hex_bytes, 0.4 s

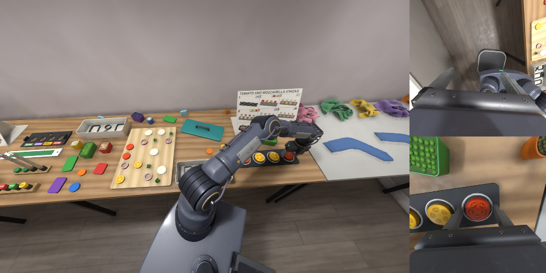R 521 735 429, -1 100 0, 100 1 2, 71. L -434 274 -207, 0 100 0, 34 0 94, 110. Base. Head -70 52. Camera 1523, 0 79 62, 100 0 0

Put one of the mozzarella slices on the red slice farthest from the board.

84C74E4FB80080080065A800800800800800800000800800800800800
